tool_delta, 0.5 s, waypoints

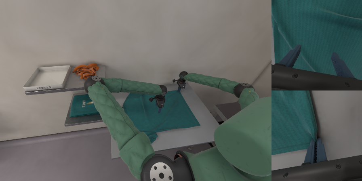R 505 947 1050, 0 100 0, -15 0 99, 3. L 210 855 714, 0 100 -1, -12 1 99, 79. Base. Camera 966, 1 67 74, 100 -2 0

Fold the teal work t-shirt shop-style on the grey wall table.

R501500500500500500498 L604568500500500501515 B500500500
